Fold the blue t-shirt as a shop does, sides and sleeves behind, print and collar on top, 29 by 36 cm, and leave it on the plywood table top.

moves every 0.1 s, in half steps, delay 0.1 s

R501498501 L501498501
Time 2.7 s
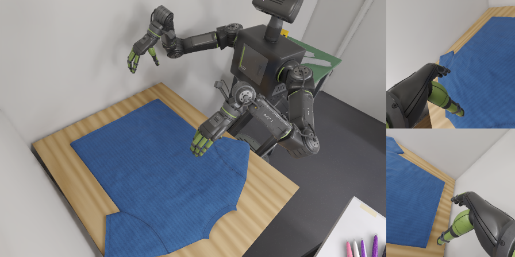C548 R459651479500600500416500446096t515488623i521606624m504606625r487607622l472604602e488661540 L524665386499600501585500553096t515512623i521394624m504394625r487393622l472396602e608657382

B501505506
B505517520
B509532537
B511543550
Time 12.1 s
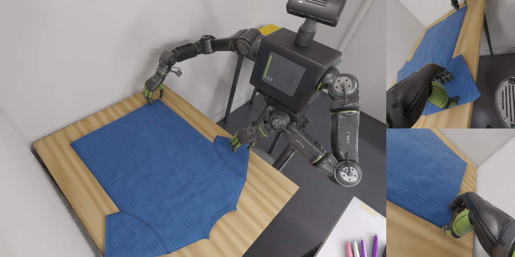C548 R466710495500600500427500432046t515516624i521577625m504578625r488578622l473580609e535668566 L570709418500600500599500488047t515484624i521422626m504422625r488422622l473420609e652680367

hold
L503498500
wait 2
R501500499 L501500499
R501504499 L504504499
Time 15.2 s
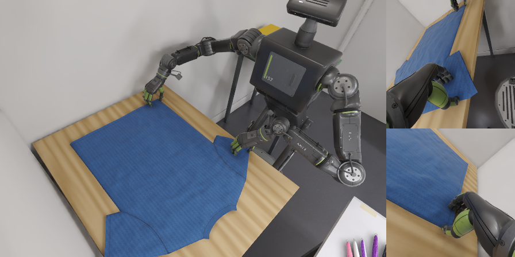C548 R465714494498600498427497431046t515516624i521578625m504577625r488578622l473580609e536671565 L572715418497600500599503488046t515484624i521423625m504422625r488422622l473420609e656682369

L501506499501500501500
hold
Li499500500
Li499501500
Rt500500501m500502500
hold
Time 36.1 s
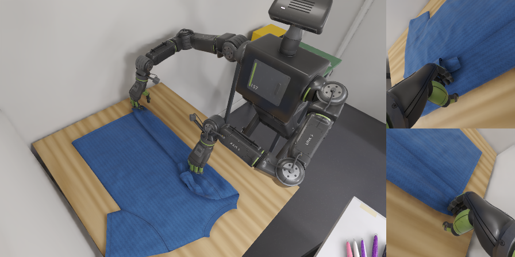C548 R453710482525594523431534436032t515523624i521570625m504570625r487571621l473572610e503652547 L522711396525594523569466564031t515477625i521430626m504430625r487430622l473428609e590665356

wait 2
R500498497 L496498496
R496498493 L489498488
R492498491 L484498483
R489498488 L481498480
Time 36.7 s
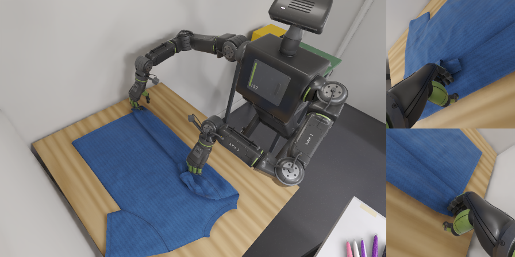C548 R452710482525594523431534436032t515523624i521570625m504570625r487571621l473572610e503653546 L520711394525594523569466564031t515477625i521430626m504430625r487430622l473428609e590665356

R490500487 L478498477
R489500486 L477498475
R486498485500500500500 L475498474
R486498485 L474498472501498501500
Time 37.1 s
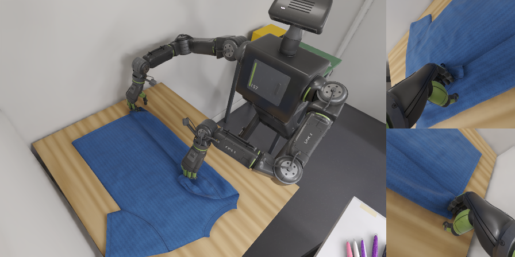C548 R449710479525594523431534436032t515523624i521570625m504570625r487571621l473572610e501657543 L514711389525594523569466564031t515477625i521430626m504430625r487430622l473428609e588664357

R486500485 L474498472
R486500485 L474498472
R488498484 L475498474
R486498485 L475498474
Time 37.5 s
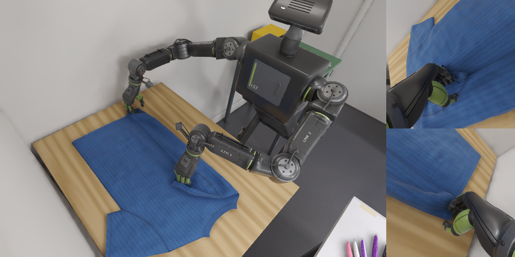C548 R445711475525594523431534436031t515523624i521570625m504570625r487571621l473572610e499661538 L508711383525594524568465564031t515477625i521430626m504430625r487430622l473428609e586662358

R489498486 L478498477
R490498487 L481498480
R493500490503500500500i500500501 L484498483e486486505
R495498494 L488496487
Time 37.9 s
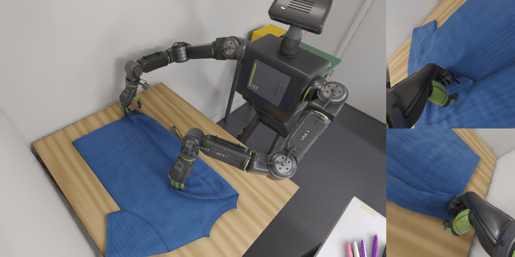C548 R442711473525594523431534436031t515523624i521570625m504570625r487571621l473572610e497664533 L503711378525594524568466564031t515477625i521430626m504430625r487430622l473428609e583661359

R497498497500500500500 L495496491
Ri500501500
hold
Ri500502500
hold
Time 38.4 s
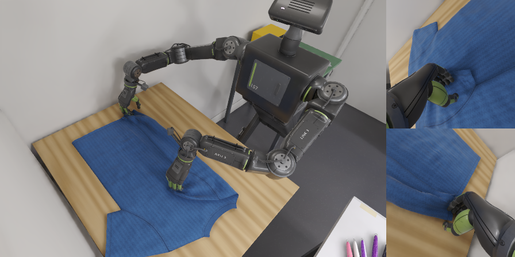C548 R441711472526594524431535436031t515523624i521569626m504570625r487571621l473572610e496664531 L501711377524594524568466564031t515477625i521430626m504430625r487430622l473428609e581659360

Ri500502500
L501498499
R506498503i500502500 L499496493
R510498507 L496494484
R514498512 L494492479499500499500
R515498513 L494492476
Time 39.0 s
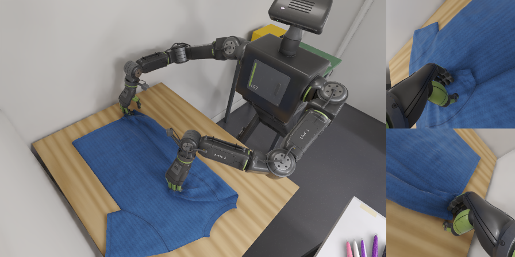C548 R442711473525594524431535436032t515523624i521570625m504570625r487571621l473572610e497664533 L500710375525594524568466564031t515477625i521430626m504430625r487430622l473428609e581658360

R517498515 L492490474
R518498516499500501500 L491490473
R518498516 L490490471499502501500
R519498518 L491490470497502503500
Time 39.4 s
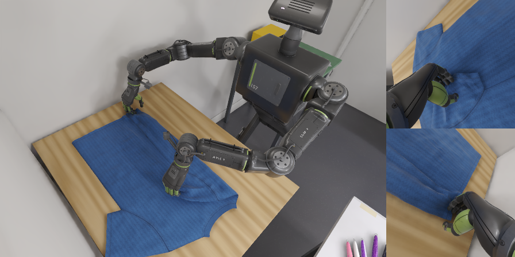C548 R445711476525594523431534436032t515523624i521571625m504570625r487571621l473572610e499662537 L498709369525594523568466565031t515477625i521430626m504430625r487430622l473428609e580656360

R518498519 L491490470496500504500
R521498519i500499500 L490490469
R518498519 L491492470498500504500
R518498516 L494492473497500506500
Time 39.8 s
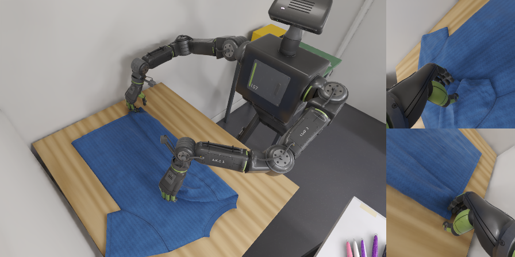C548 R448711479525594523431534436032t515523624i521571625m504570625r487571621l473572610e501657543 L495707363524595521569468565031t515477625i521430626m504430625r487430622l473428609e578654361

R517498515 L494494476
R517498515i500499500 L495494477497500503500
R514498512 L495494483497500503500
R511496509 L498494486
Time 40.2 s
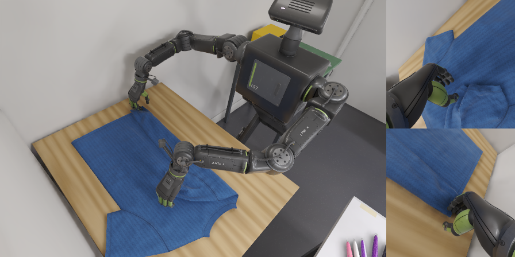C548 R451711482525594523431534436032t515523624i521570625m504570625r487571621l473572610e503653547 L493707358522596520570471565031t515477625i521430626m504430625r487430622l473428609e578653361

R508498506e500484506 L499494493
Re499492501
hold
hold
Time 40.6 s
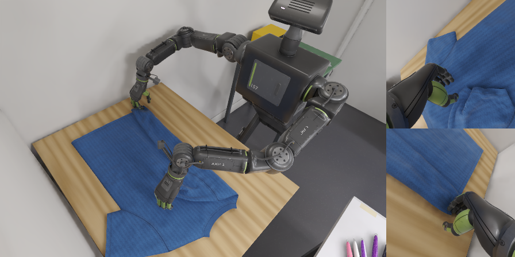C548 R453712484525594523431534436031t515523624i521570625m504570625r487571621l473572610e503649548 L492706355521596519570472566031t515477625i521430626m504430625r487430622l473428609e577653361

R503486500 L508492500
R503476500 L513484502
R504470499 L515478505501500499500
R506468497 L518478505
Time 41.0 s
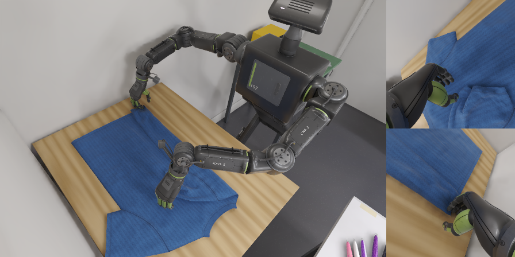C548 R453709484525594523431534436031t515523624i521570625m504570625r487571621l473572610e503648549 L493705355521596519570472566031t515477625i521430626m504430625r487430622l473428609e578652360

R507468496 L520480506501500499500
R509472495 L521482508503500497500
R510476493 L524486511
R512482489 L526492514e516498485
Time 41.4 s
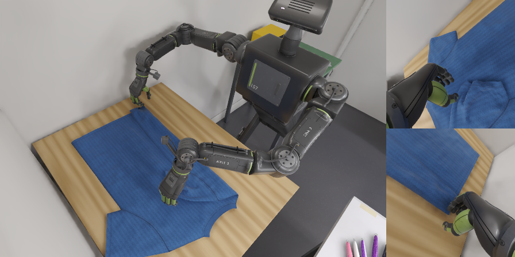C548 R454704483525594523431534436031t515523624i521569625m504570625r487571621l473572610e503645549 L497701357522595520570470565031t515477625i521430626m504430625r487430622l473428609e581652357

R519488479 L531496515501500499500
R526492467 L535498517
R537494454 L538500520
R544492442 L540500522501500499500
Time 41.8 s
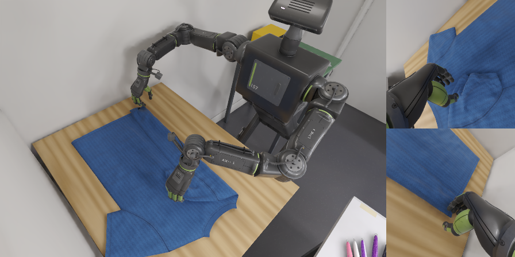C548 R457701478525594523431534436031t515523624i521569625m504570625r487571621l473572610e502646548 L503700360523595521569469565031t515477625i521430626m504430625r487430622l473428609e586652353

R550492431500498500500 L542500524
R553494425 L545502524
R558494421 L545502524501500499500
R558494421 L543502525
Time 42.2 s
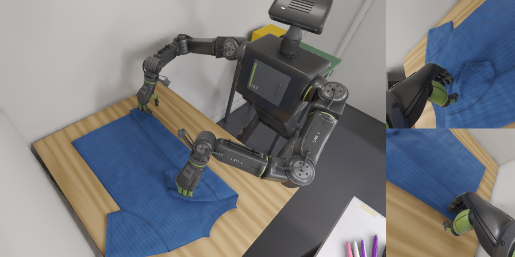C548 R465700466524594523432534435031t515523624i521569625m504570625r487571621l473572610e498658539 L510700365523595521569469565031t515477625i521430626m504430625r487430622l473428609e592655350

R556496422 L543502525503500497500
R552496427 L542502524
R546496435 L538504522e521504491
R540498443 L535506519
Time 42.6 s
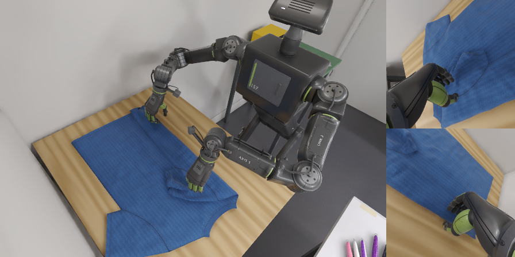C548 R478699447524594523431534436031t515523624i521569625m504570625r487571621l473572610e495669524 L521701371524594522569467565031t515477625i521430626m504430625r487430622l473428609e598658348

R534502451 L529506519
R528506460 L526508516
R524512467 L524510516
R519518471 L522514515
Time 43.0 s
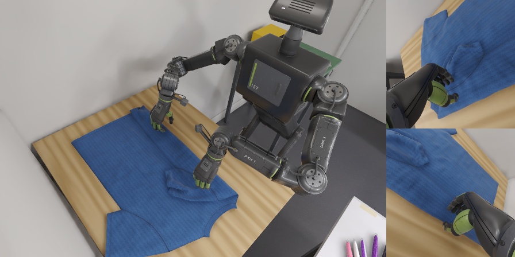C548 R485700436525594523431534436031t515523624i521569625m504570625r487571621l473572610e494674512 L527703374525594522569467565031t515477625i521430626m504430625r487430622l473428609e602659346

R516520474 L518516513
R515520478 L515514513
R513518479 L514514512
R510514485501500501500 L511512509
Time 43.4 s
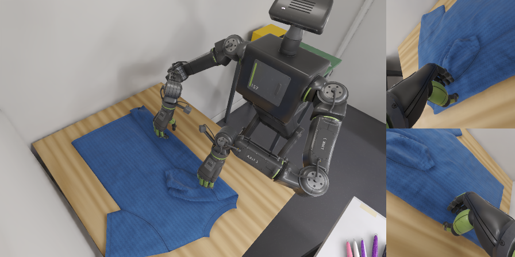C548 R488704431525594523431534436031t515523624i521569625m504570625r487571621l473572610e495678507 L530706377525594523569467565031t515477625i521430626m504430625r487430622l473428609e604662346

R507506490 L507506504
L504500502
hold
hold
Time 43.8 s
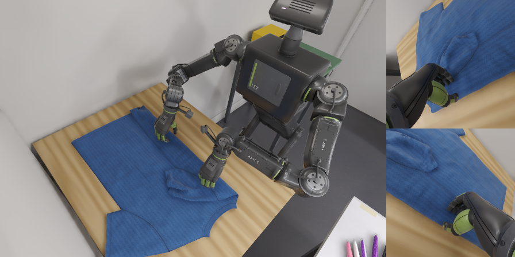C548 R490707428524594523431534436031t515523624i521569625m504570625r487571621l473572610e495679505 L532708379525594523569467564031t515477625i521430626m504430625r487430622l473428609e605663346

R501500501 L501500501
R503506503 L501504501
R503508503 L503506500
R504510502499498499500 L504508502501500499500
R503510500 L504508502
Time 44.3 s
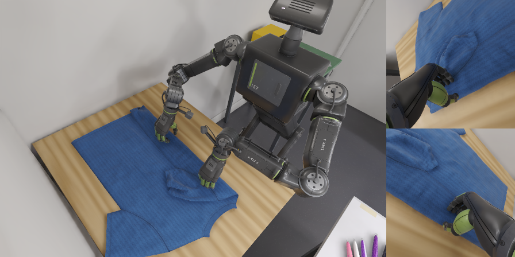C548 R490708428525594523431534436031t515523624i521569625m504570625r487571621l473572610e496679505 L532710379525594523569466564031t515477625i521430626m504430625r487430622l473428609e605664347

R503510503 L501508501
R503508503 L501506501
R503506500 L501504501
R503502500
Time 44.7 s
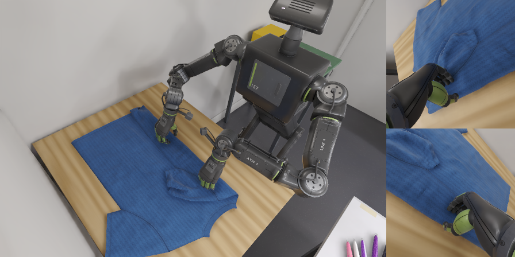C548 R490711429525594523432534435031t515523624i521569625m504570625r487571621l473572610e497680507 L532711379526594523568465564031t515477625i521430626m504430625r487430622l473428609e605665347

hold
hold
R504498502i500501500 L506498503
R506498503 L508498506501500501500
R508498506 L511500509
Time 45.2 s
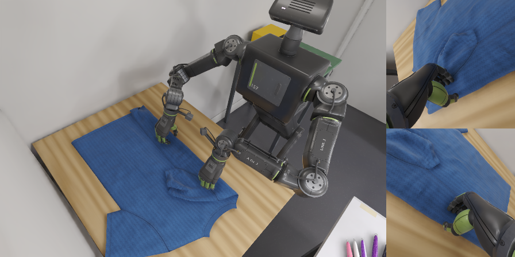C548 R490711429525594523432534435031t515523624i521570625m504570625r487571621l473572610e497680507 L532712379525594523568466564031t515477625i521430626m504430625r487430622l473428609e605665347

R508498506 L512498510
R510498507 L512498510
R510498507501502499500 L514498512
R510498507 L515500510
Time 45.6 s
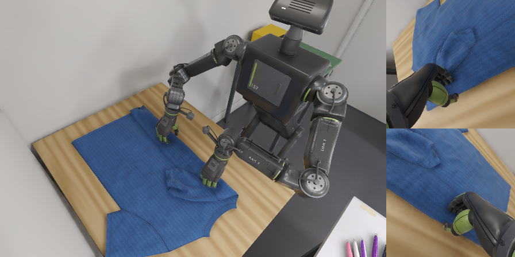C548 R491711430525594523432534435032t515523624i521571625m504570625r487571621l473572610e497680508 L534712381525594524569466564031t515477625i521430626m504430625r487430622l473428609e606665347

R510498507i500499500 L515500510
R510498507 L512498510
R508498506 L511498512
R508498506501500501500 L511498509
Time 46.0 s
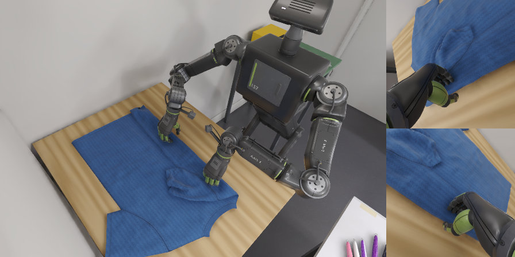C548 R493711431526594523432535436032t515523624i521570625m504570625r487571621l473572610e497680509 L537712383525594524569466564031t515477625i521430626m504430625r487430622l473428609e607666347

R507498504 L510498507
hold
hold
hold
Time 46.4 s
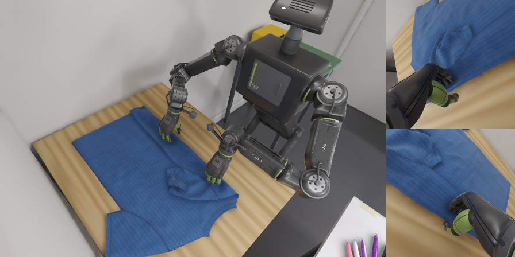C548 R494711432525594524431534436031t515523624i521570625m504570625r487571621l473572610e498680509 L539712385525594524569466564031t515477625i521430626m504430625r487430622l473428609e608667347

R501498501
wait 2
L503500500
L503502500499500501500
R504500502
L504500502
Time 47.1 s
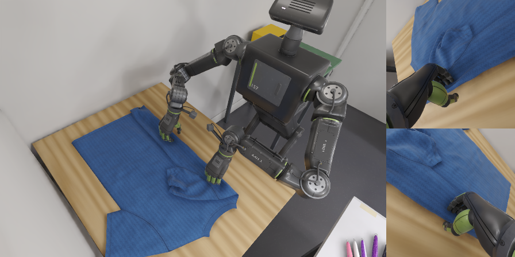C548 R494711432525594524431535436031t515523624i521570625m504570625r487571621l473572610e498680510 L539712385525594524569466564031t515477625i521430626m504430625r487430622l473428609e608667347

R503498503 L504500502
R503498503 L506500503
R506498503 L507500504
R506498503 L508500506e502496496
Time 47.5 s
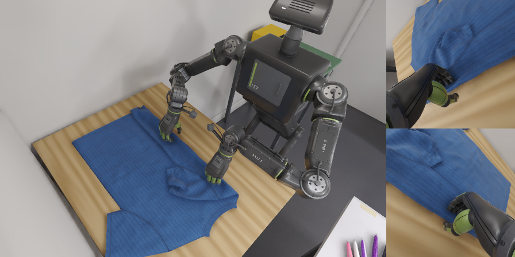C548 R494711433525594524431535436031t515523624i521570625m504570625r487571621l473572610e498680510 L539712385524594523569466564031t515477625i521430626m504430625r487430622l473428609e608667347

R506498503m500499500 L513500507
R506498503 L513500507
R506498503 L513500507
R506498503 L513500507i500500499
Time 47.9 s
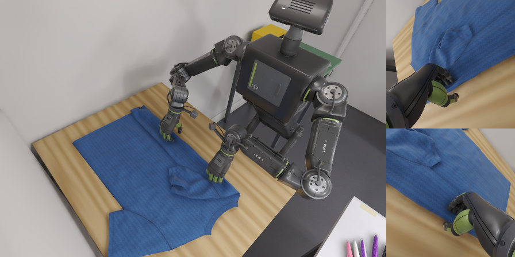C548 R495711433525594524431535436031t515523624i521570625m504570625r487571621l473572610e498681510 L541713387524594523569466564031t515477625i521430626m504430625r487430622l473428609e609667346

L511500509
R503498503 L510500507
hold
Ri499501500
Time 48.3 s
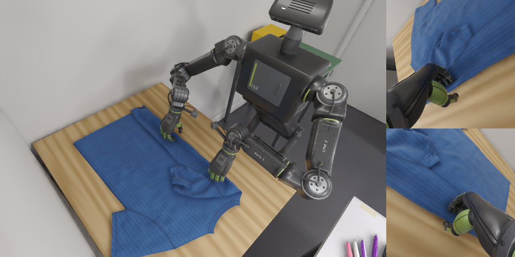C548 R495711434525594524431535436031t515523624i521569625m504570625r487571621l473572610e498681511 L542713388524594523569466564031t515477625i521430625m504430625r487430622l473428609e609667347

R503498500 Li500500501
Rm500500501
R503496500i500501500 L503496500t500507500i500492501m500492500r500492500l500493500
R503490500497500500500 L504488502t500514500i500482500m500482499r500487500l500485500
R503482500 L503480500499500501500i500480499m501481499r500487500
R500476500499500501500i501500500m500500499 L501472499497500503500i500484498
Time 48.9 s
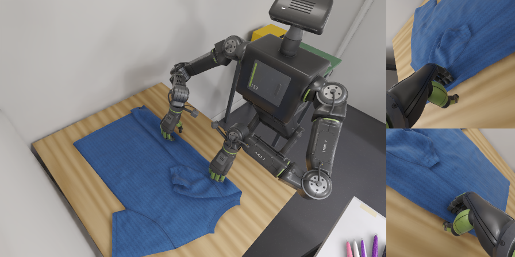C548 R496710434525594523431534436032t515523624i520570625m504570626r487571621l473572610e498680511 L543712388525594523569466564044t515482625i521423626m504423625r487423622l473420609e609667346

R499472499497500503500 L500468497497500503500i500496499m500499500
R499472499497500503500 L502468496497500503500i500504501m499504501
R497472500497500503500 L503474497497500503500i500506501
R494472500497500503500 L503480494496500504500
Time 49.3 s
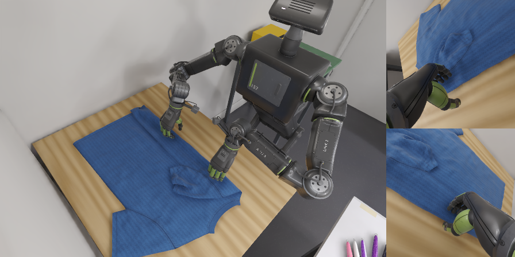C548 R495705433524595521431532435032t515523624i521570625m504570625r487571621l473572610e497679511 L543706388523595521569469565063t515491625i521411625m504413625r487415622l473413609e609665346

R490474501496500504500 L500486489494500505500i500502500m500501500
R472474505493500507500 L501490477493500507500
R453474509493500510500 L498494466494500508500
R433474514493500510500 L497494456493500510500
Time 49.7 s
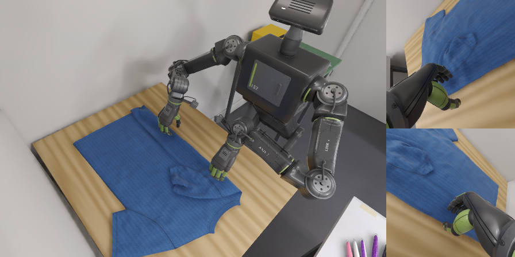C548 R491700434520596518430527434032t515523624i521570625m504570625r487571621l473572610e495677512 L542703385519597517570474566060t515491625i521415625m504415625r487415622l473413609e610663344

R417476517491500508500 L497494448491500508500
R406478520490500510500 L495494445491500508500
R402480521491500511500 L494496447491500511500
R405486521493500510500 L496498455491500511500e527488491
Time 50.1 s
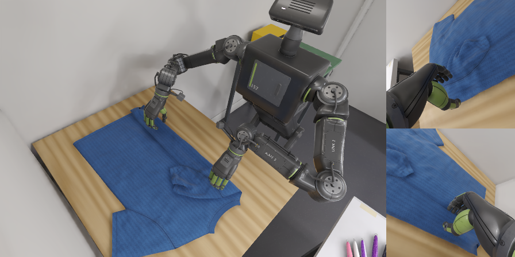C548 R474695437514598512428518433032t515523624i521570625m504570625r487571621l473572610e494671518 L541702374513598512572482567060t515491625i521415625m504415625r487415622l473413609e616661342

R410490519491500508500 L498500463491500508500
R419494516491502508500 L498502474494500505500
R427496516493502510500 L499508484496500504500
R432496515494500508500 L500514489496500504500
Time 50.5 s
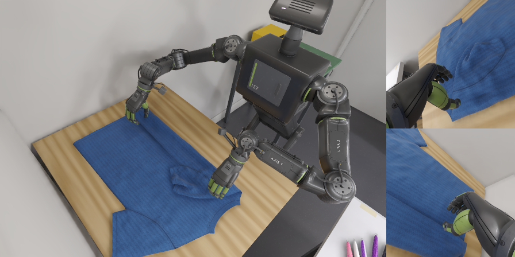C548 R453694441508599506428510432032t515523624i521570625m504570625r487571621l473572610e493667522 L539702365507600506573491568060t515491625i521415625m504415625r487415622l473413609e621659340

R437498512494500508500 L502518490
R443498510494500508500 L502522493497500503500
R449496510494500505500 L500522494
R456496509496500504500 L502520496500500503500
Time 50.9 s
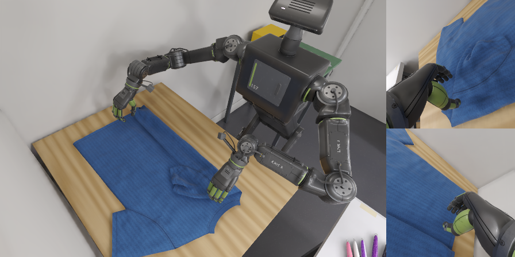C548 R439694443503600502427503431032t515523624i521570625m504570625r487571621l473572610e493666522 L539707363505600504573494568060t515491625i521415625m504415625r487415622l473413609e623661341

R466498507497500506500 L501516499500500503500
R481496504 L503508500499500501500
hold
R503498500
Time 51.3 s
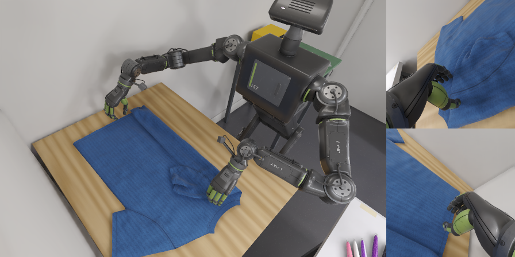C548 R431694445500600500427500431032t515523624i521570625m504570625r487571621l473572610e492666520 L538710362503600503573495568060t515491625i521415625m504415625r487415622l473413609e624663341

hold
hold
hold
R504496499
hold
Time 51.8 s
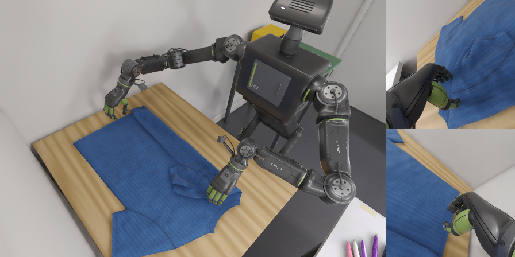C548 R431694445500600499427500431032t515523624i521570625m504570625r487571621l473572610e492666520 L538710362503600503573496568060t515491625i521415625m504415625r487415622l473413609e624663341

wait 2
L506500497500498500500
L507500493499494501500
L509500492499492501500
L509500492499490501500
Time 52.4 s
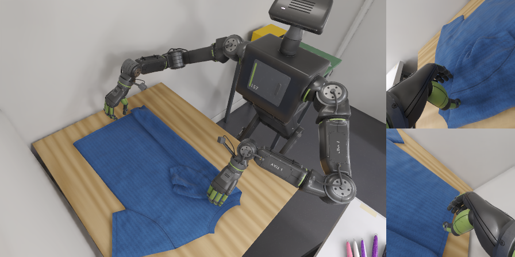C548 R431693445500600499427500431032t515523624i521570625m504570625r487571621l473572610e492666520 L539710362503600503572496570060t515491625i521415625m504415625r487415622l473413609e624663341

L510500490499488501500
L509502492499488501500
L507504493499486501500
L506506495500486503500
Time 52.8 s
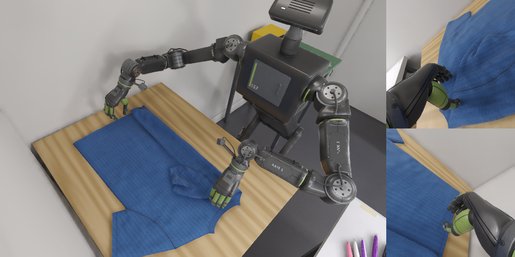C548 R431693445500600499427500431032t515523624i521570625m504570625r487571621l473572610e492666520 L540711360502600502566497575060t515491625i521415625m504415625r487415622l473413609e625664342

L504510496500490503500
L503510500500496500500
L501510501
L503508500
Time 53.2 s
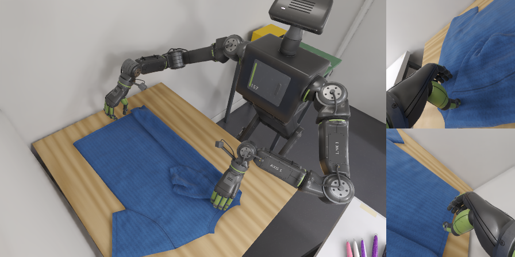C548 R431693445500600499427500431032t515523624i521570625m504570625r487571621l473572610e492666520 L541713359501600502560498580060t515491625i521415625m504415625r487415622l473413609e624666342

hold
hold
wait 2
L503500500
L503502500
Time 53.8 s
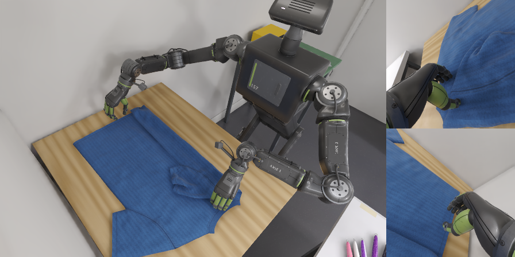C548 R431693445500600499427500431032t515523624i521570625m504570625r487571621l473572610e492666520 L541714359501600502560498580060t515491625i521415625m504415625r487415622l473413609e625666343

L503504500
hold
L503502500
hold
Lt499500500
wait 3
L503504500501500499500
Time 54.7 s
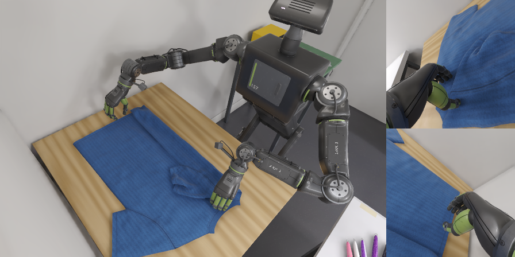C548 R431693445500600499427500431032t515523624i521570625m504570625r487571621l473572610e492666520 L541715359501600502560498580060t515491625i521415625m504415625r487415622l473413609e625666343

Lt500500499
L503502500
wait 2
Lt500504500i500496500m501495500r500496500l500497500
L504502502t500518500i500482500m501481500r500484500l500489497
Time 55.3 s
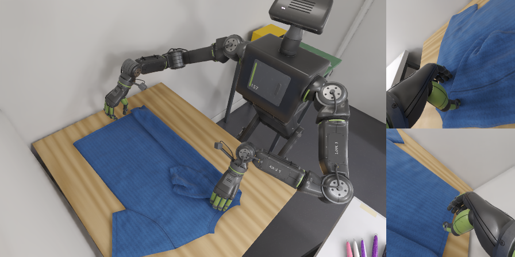C548 R431693445500600499427500431032t515523624i521570625m504570625r487571621l473572610e492666520 L541715359502600503560497580061t515491624i521416625m504416625r487415622l473413609e624666343

L506502503t500524498i500479499m501474499r500484500l500487495
L507504504t500523496i500482497m500475498r500488499l500489495
L507504504t501513495i500490496m500483497r500493499
L507502504t501505497i500499500r500496500
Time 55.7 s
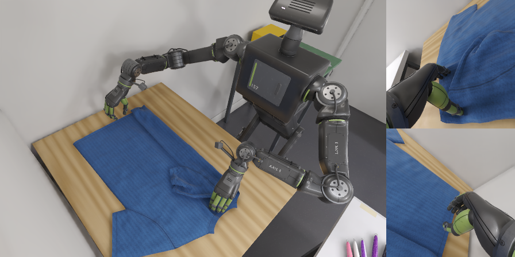C548 R431693445500600499427500431032t515523624i521570625m504570625r487571621l473572610e492666520 L541715360501600502560497580096t515510623i521397625m505397625r487400622l473401605e625667343

L508502506t500496502i500501500m499496499
L508500506t500492504m499504502
L508500506i500503501m499509502
L507502507t500495502i500503501m500511502
